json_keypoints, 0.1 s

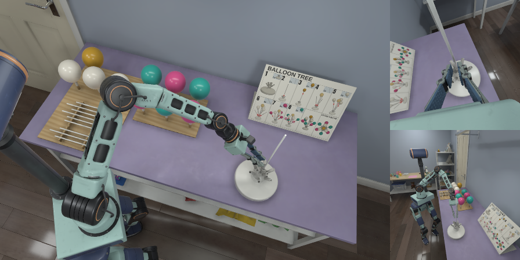R 674 22 212, 60 -44 -67, -59 -81 0, 17. Base. Camera 244 -297 1225, 19 45 -87, 95 -31 5
{"arm": {"points": [601.7, 74.2, 292.9, 684.4, 36.7, 212.3, 662.7, 6.8, 212.3]}, "base": [0.0, 0.0, 0.000]}

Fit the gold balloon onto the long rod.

{"arm": {"points": [582.6, 99.7, 310.7, 664.8, 70.5, 226.2, 645.4, 38.9, 226.4]}}
